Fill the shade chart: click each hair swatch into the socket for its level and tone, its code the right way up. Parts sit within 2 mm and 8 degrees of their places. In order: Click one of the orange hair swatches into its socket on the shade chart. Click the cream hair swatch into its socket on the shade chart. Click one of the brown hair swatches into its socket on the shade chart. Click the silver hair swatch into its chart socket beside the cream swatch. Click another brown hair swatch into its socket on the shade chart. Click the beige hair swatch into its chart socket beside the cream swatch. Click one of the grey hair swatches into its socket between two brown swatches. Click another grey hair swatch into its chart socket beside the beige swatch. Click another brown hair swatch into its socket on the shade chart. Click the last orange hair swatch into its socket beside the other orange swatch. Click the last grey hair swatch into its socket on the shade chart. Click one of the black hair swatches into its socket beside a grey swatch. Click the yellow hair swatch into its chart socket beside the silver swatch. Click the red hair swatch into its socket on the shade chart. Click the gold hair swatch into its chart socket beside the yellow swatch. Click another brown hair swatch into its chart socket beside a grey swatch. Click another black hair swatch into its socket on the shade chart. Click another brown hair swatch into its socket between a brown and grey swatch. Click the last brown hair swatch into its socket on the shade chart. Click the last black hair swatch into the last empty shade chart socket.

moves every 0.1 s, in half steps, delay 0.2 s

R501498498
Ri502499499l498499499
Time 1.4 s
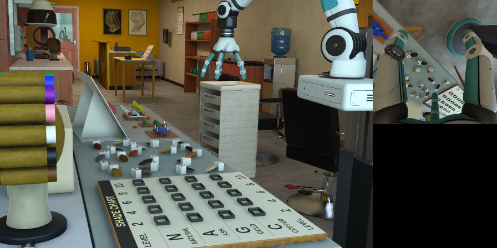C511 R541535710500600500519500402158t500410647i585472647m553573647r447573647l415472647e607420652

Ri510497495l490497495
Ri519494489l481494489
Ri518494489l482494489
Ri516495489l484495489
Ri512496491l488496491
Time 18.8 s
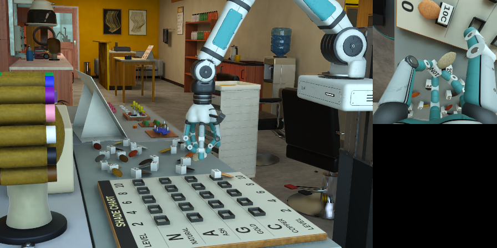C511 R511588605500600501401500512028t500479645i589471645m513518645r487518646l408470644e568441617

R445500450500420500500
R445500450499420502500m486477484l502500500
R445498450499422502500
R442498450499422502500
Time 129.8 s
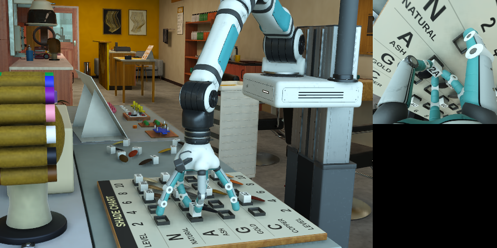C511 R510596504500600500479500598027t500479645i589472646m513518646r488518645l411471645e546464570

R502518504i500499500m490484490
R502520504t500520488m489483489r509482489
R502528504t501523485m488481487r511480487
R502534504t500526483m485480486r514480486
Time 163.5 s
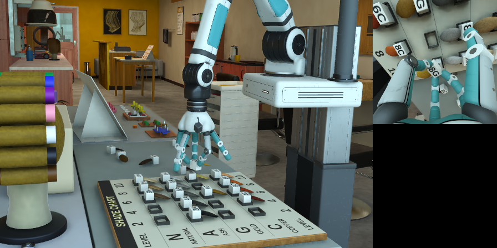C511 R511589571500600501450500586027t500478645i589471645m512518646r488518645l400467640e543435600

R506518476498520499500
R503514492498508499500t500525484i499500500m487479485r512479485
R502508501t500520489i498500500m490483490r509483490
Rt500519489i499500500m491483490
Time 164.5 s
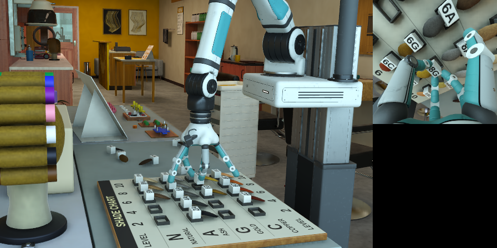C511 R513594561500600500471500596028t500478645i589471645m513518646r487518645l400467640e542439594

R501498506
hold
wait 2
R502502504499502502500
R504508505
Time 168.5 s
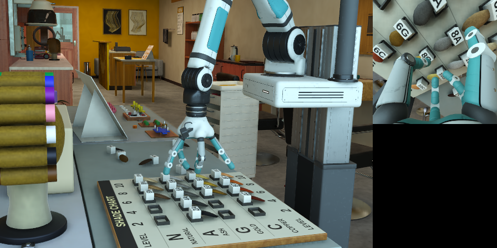C511 R508589573500600500469500595042t500471645i597468641m517524646r484524646l397466637e541434605

R445496617502488501500t500499500i508497493r499501500
R447498618502488501500i505498495l494498495
R447500618502490501500
R446500620502490501500i502500499l497499497
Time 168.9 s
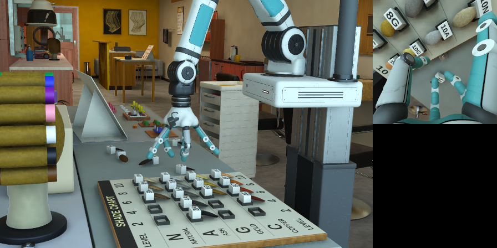C511 R495588600500600499461500592046t500469646i611464631m518525646r482525646l390464632e534433618

R445500617502488501500
R448504614502488501500
R450512608502490501500
R459522589502492501500
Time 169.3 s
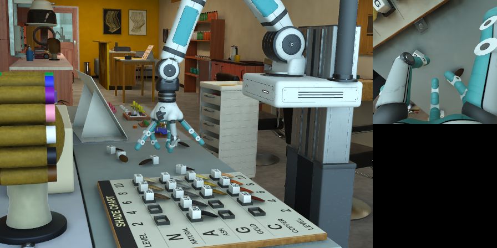C511 R483588625500600499454500589046t500469646i613463629m518525646r482525646l388464629e528434632

R469528567502494501500
R482528539
R493524519
R499514507
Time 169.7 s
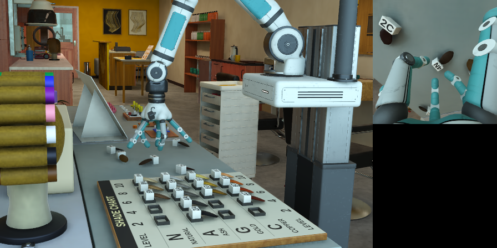C511 R476593639500600499450500586046t500469646i613464629m518525646r482525646l387463629e522439640

R502508501
R502502501500500500500
hold
hold
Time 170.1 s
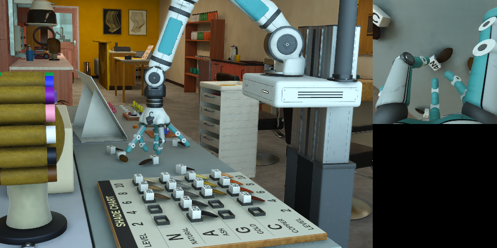C511 R476596640500600500450500586046t500469646i613464629m518525646r482525646l387463629e520441641

hold
hold
hold
R501498498
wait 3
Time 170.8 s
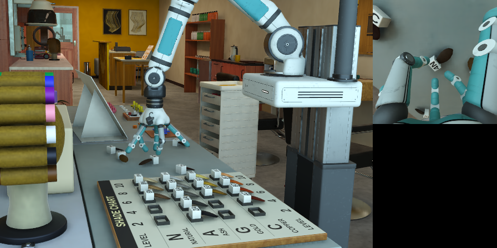C511 R476596640500600500450500586046t500469646i613464629m518525646r482525646l387463629e520441640

R502506501
R502516501t500501500m499499500r500499500
R502522501t500505500m497496500r502496500
R502524501t500508500m495493500r505493500
R502520501t500503500m499499500r503496500
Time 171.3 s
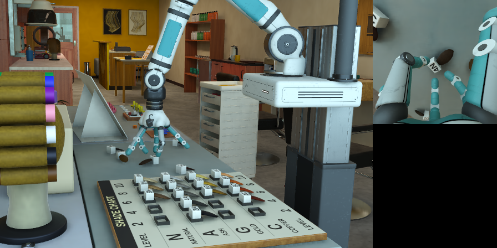C511 R476599640500600500450500586044t500470646i613464629m517524646r482524646l387463629e518443640

R503512502t500508497i499500501m496493497r505494497l502501502
Rt500501500i500499500m499499500r501499500l500500499
R502500501t500501501m498497501
Rt500507496i499500501m496495497r504494497l501500501
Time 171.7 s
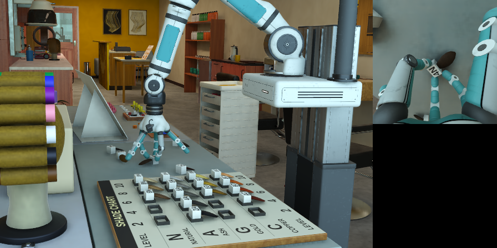C511 R476602640500600500450500586031t500476646i613463629m514520646r486519646l388464630e516446640

R503498500t500520488i496502503m490486490r510485490l502501502
R503492500t500529480i494503506m485479483r516478483l504501504
R502484501i494502505l506502505
R502468497500496500500i494502505m486480486r514479485l506502505
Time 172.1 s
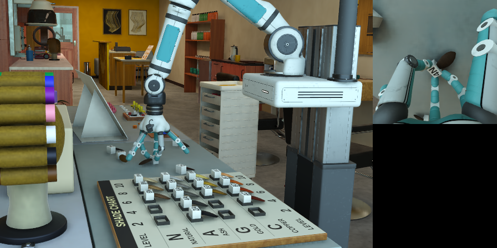C511 R476602640500600500450500586028t500478645i609465633m512518645r487518645l390464631e516445640

R503454490500492500500t500527482i494502505l506502505
R504448468500478500500i494502505l506502505
R506450444500462500500i494502504l506502504
R508462415500442500500i497501502l506502504
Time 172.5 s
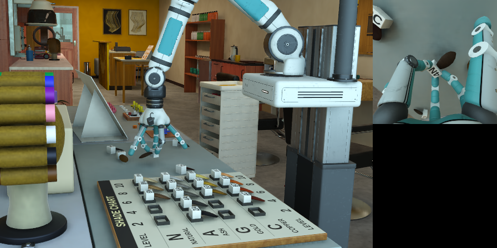C511 R476593637500600500443500582027t500479645i603467638m512518645r488518645l397466637e522439638

R509476393500428500500l507502504
R510488379500420500500i497501501m487479485l507502504
R512496373498416499500r513478485l507502504
R512500373498414499500i496501502l506502503
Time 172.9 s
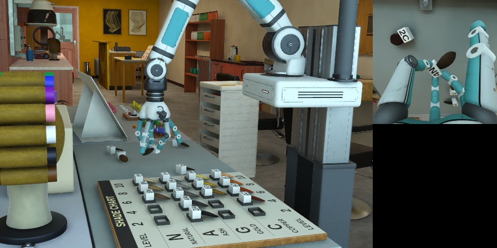C511 R478588612499600501407499537027t500479645i597469641m512518645r488518645l405469643e527436627

R509498373498414499500i495502503
R512498373500414500500i494502503l503501501
R512498373500414500500
R511498375498414499500
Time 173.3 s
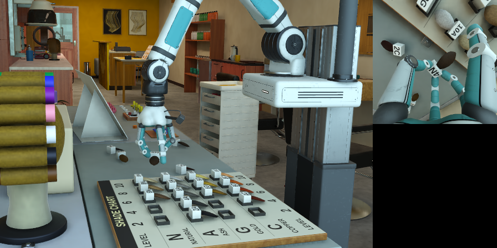C511 R480588587500600501402500482027t500479645i592470644m512518645r488518645l410471645e529439612

R511498375498414499500
R509498373497414500500
R512498373497414500500
R512498373498414499500
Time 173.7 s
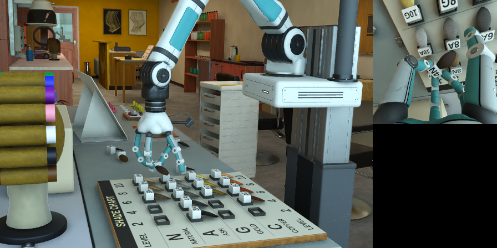C511 R482588559500600501432501427027t500479645i590471645m512518645r488518645l411471645e531445599

R511500375498414499500
R510504379497416500500
R511508387497422500500
R508514408499436502500
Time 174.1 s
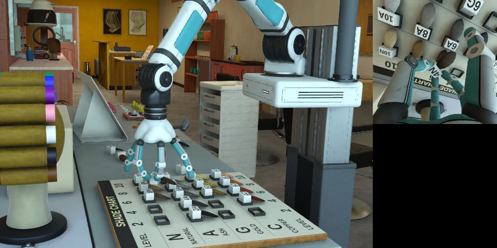C511 R484588532500600501489501401027t500479645i590471645m512518645r488518645l411471645e534454586

R507518432500452500500
R505518461498470499500
R503516482497486500500i499500500m488479485r513478485
R501510496
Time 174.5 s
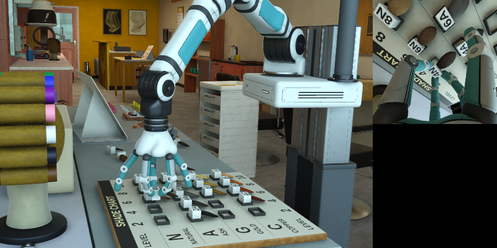C511 R485592516500600501526501404027t500479645i590471645m512518645r488518645l411471645e534464578

R502504501
hold
hold
R500498503
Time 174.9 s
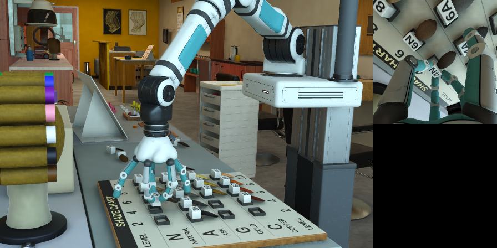C511 R485594515500600500528500404027t500479645i589471645m512518645r488518645l411471645e534466577

hold
R502500501
R502504501
R502508501
R502510501
R502512504
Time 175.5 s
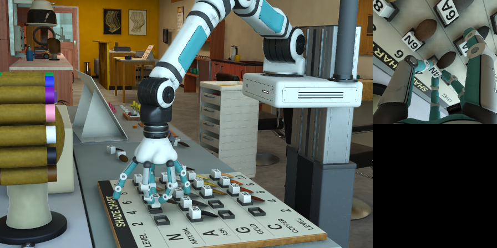C511 R485596515500600500528500404027t500479645i589471645m512518645r488518645l411471645e534467577

R502514504
R502516501
R502518501
R503526502m488479486r512478485
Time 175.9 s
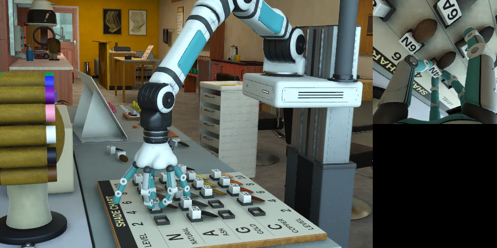C511 R485598515500600500528500404027t500478645i589471645m512518644r488518645l411471645e533469576

R503534502m486480486r514480486
R503538502
R503538502
R503532502
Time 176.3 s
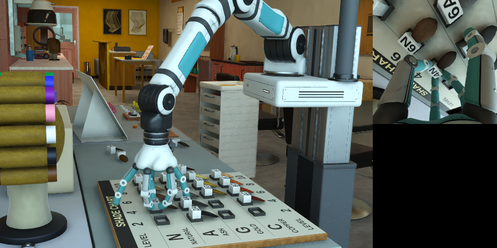C511 R485599515499600500528500404026t500478644i589471645m512517644r489517644l411471645e533470576

R502520504
R502510504
R503500502
R503496502
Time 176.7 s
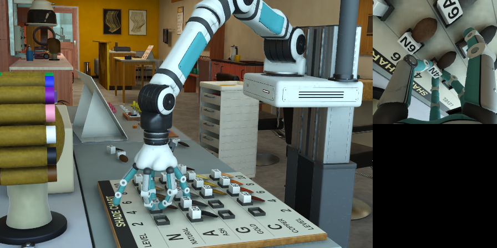C511 R485599515499600500528500404027t500478644i589471645m512517644r489518644l411471645e533470576

R503496502
R502494501
hold
hold
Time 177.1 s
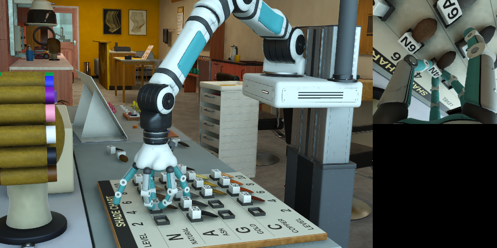C511 R485598515500600500528500404027t500478644i589471645m512518644r488518644l411471645e533469576

hold
R502494501
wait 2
R502496501t500515493m493489494r507489494
Rt500500499m500499500r500499500
Rt500499500m500501500r500501500
hold
R502492504t500501499m500501499r500501499
R501486506t500500499i502499499m501501500r499501500l498499499
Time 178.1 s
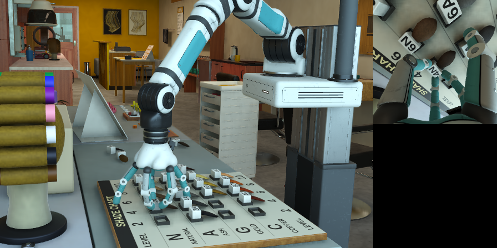C511 R485598515500600500528500404031t500475645i589471645m513519645r487519645l411471645e533469576

R499474512t500498500m502502500r498502500
R496466522500498500500t500499500m501501500r499501500
R487462546500496500500t500497500i506498497m502503500r497503500l494498497
R479464570500496500500t500497501i514496492m503503501r497503501l486496492
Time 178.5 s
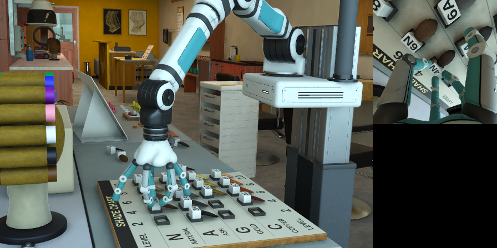C511 R485595516500600500528500404034t500474645i590470644m514521645r486520645l410470644e534465578

R471472594500494500500t500496501i516495490m503503501r497504501l484495490
R467482611501492498500i515495490m502503501r497503501l486496490
R464492619500490500500t500498501i509497493r498502501l490497492
R463496620500490500500i506498495m501501501
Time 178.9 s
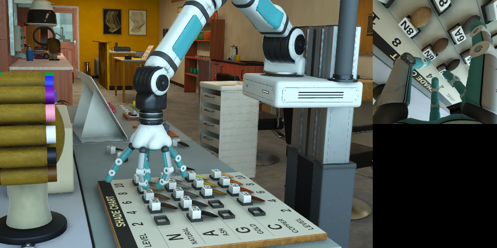C511 R478588535500600500533500406043t500470646i606465635m517524646r483524646l394466635e531455588

R461498622502490501500l496499496
R461498622502492501500i503499498l498499498
R463498623502492501500
R461496622500490500500
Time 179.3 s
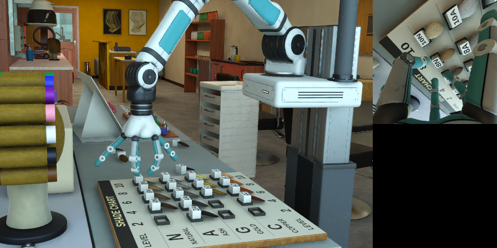C511 R471588557500600500539500408046t500469647i612464630m518525647r482525646l389464630e526449600

R461498622501490498500
R461498622502492501500
R461498622502492501500
R463498623502490501500
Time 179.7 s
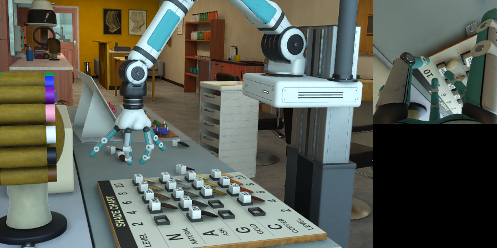C511 R462588583500600499545499411046t500469647i611464630m518525647r482525647l388463629e521446613

R461498622500490500500
R463498620500490500500
R463498620502492501500
R461498622502492501500
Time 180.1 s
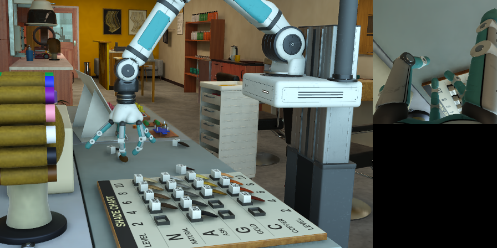C511 R453588612500600499552499415046t500469647i611464631m518525647r482525647l388463629e517446627

R461498622502490501500
R461498622502490501500
R463500620501492498500
R463500620500492500500
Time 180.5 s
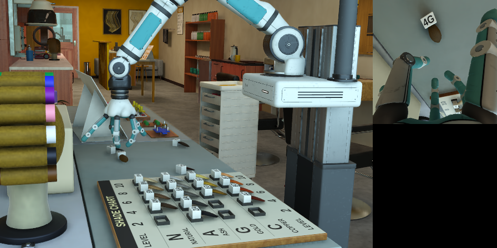C511 R445588635500600499557500418046t500469647i611464631m518525647r482525647l388463629e513449640

R464504616502490501500
R466510610502492501500
R473520590502494501500
R480528568502496501500
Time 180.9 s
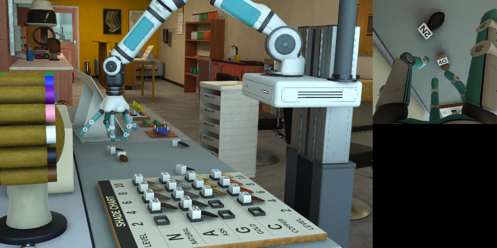C511 R437589660500600500563500422046t500469647i611464631m518525647r482525647l388463629e509456652

R488528539502496501500
R495524516
R499514504
R503506500
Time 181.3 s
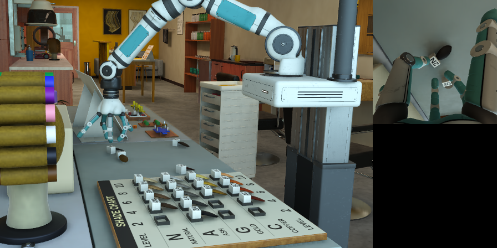C511 R433594673500600500565500424046t500469647i611464631m518525647r482525647l388463629e506463657

hold
R503498500
hold
hold
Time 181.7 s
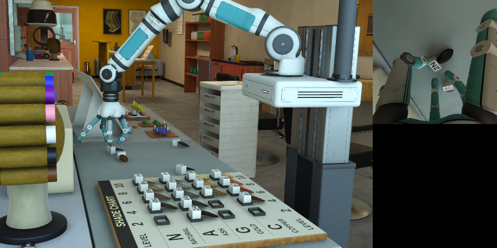C511 R433596673500600500565500424046t500469647i611464631m518525647r482525647l388463629e506464657

R503506500
R503514500t500502500m499498500r501499500
R501522498t500505500m497496500r503496500
R501524498t500505500m497496500r505493500
R503520500t500505500m497496500r503496500
R502510501t500505500m497496500r503496500
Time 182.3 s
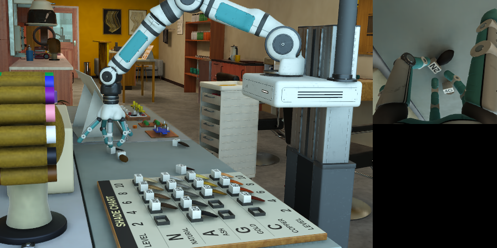C511 R433600673500600500565500424038t500473647i611464631m516522647r484522647l388463629e505467658

Rt500505500m497496500r502496500
Rt500508496i500500499m495493496r505493496l501501502
Rt500519489i498501502m489485490r511485490l504502504
Rt500524484i495502504m486481486r514481486l506502505
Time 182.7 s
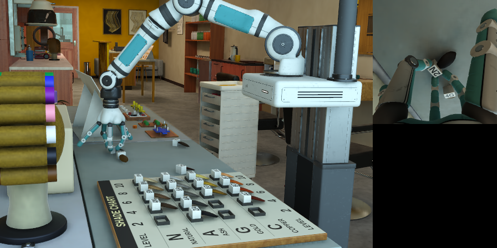C511 R433602673500600500565500424031t500477647i611464631m514520647r486519647l388463629e504468658

R503492500t500522486i494502505m488484489r512484489l506502505
R503482500t500523485i494502505m487482488r512482488l506502505
R504466495t500521487i494502505m488483489r511483489l506502505
R504454488t500517491i494502504m490486492r509486492l506502504
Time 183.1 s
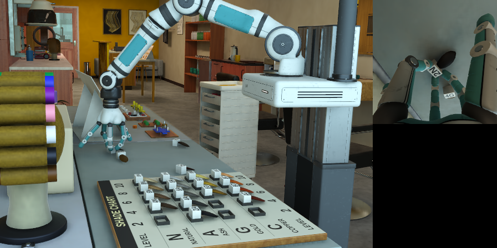C511 R433601673500600500565500424028t500479645i605466636m513518646r488518646l393466634e505467658

R510446470500502500500t500518490i497501502m490485491l506502504
R519450449500504500500l507502504
R527462422500506500500t500518490i497501502l507502504
R534476400498506499500l507502504
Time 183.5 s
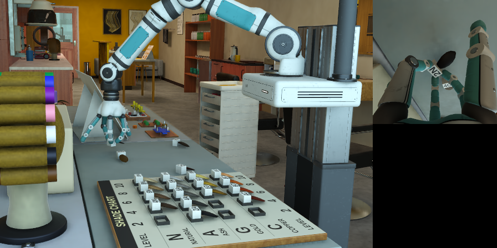C511 R434592669500600500564500423028t500478646i599468640m513518646r488518646l400468640e508458654

R538488388498508499500t500517490m490486491l506502503
R540494387500508500500
R541498385500508500500t500517491l504501502
R541498385498508499500
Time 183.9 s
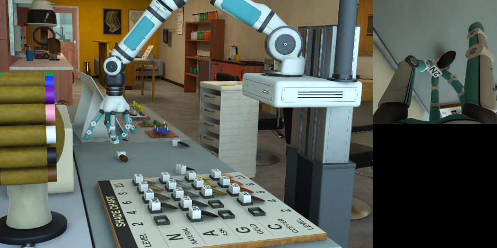C511 R441588647500600500560500420028t500478646i597469642m513518646r488518646l408470644e512450642

R539498384498508499500
R541498385500508500500
R541498385500508500500
R540498387498508499500m491486492
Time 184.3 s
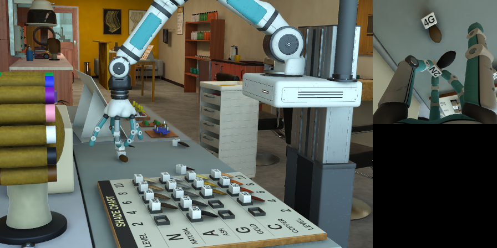C511 R449588622500600500555500417028t500478646i596469642m513518646r488518646l411471645e516447629

R540500387498508499500t500518489m490485491r509485491
R540498387497508500500t500521488m489484490r511484490
R540498387497508500500t500517491m491487492r508487493
R540498387498508499500t500520489m489484490r510485491
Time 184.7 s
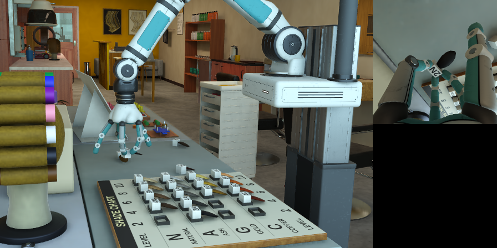C511 R459588594500600500549501413028t500478646i596469642m513518646r488518646l411471646e520446617

R540498387500508500500t500517491m491486492r508486492
R540498387500508500500t500519489m489485491r510484491
R538498385497508500500t500517491m491487492r508487492
R540498387498506499500t500518490m490486491r509486492
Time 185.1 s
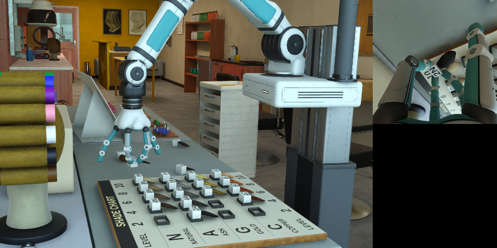C511 R466588572500600501545501410028t500478646i596469642m514518646r487518646l411471646e524448604

R540498387498506499500t500517491m491487492r508487492
R540498387497508500500
R540498387499508502500
R540496387500508500500
